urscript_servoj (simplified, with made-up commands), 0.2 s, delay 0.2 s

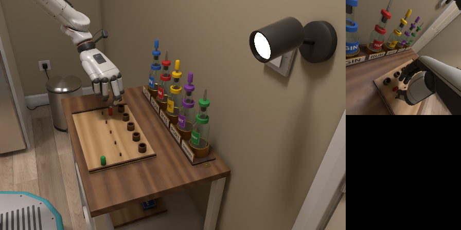R joints -20 20 118 -67 61 104, 570 42 77, -1 -3 -100, 42 -90 2, 29, tips 21 42 177, 33 91 178, 9 92 178, -14 57 94, -30 55 85. Torso joints 464. Base. Camera 364 -945 690, 36 75 -56, 91 -40 5
servoj([-0.3516, 0.3500, 2.0521, -1.1771, 1.0722, 1.8140])
rq_move(202)
set_thumb([0.021, 0.042, 0.177])
set_index([0.033, 0.091, 0.178])
set_middle([0.009, 0.092, 0.178])
set_ring([-0.014, 0.057, 0.094])
set_little([-0.030, 0.055, 0.085])
set_torso([0.464])
set_base([0.000, 0.000, 0.0000])

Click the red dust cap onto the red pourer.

servoj([-0.3496, 0.3876, 2.0550, -1.1924, 1.0414, 1.8616])
rq_move(201)
set_middle([0.009, 0.091, 0.178])
set_little([-0.030, 0.055, 0.084])
set_base([0.000, 0.000, 0.0001])
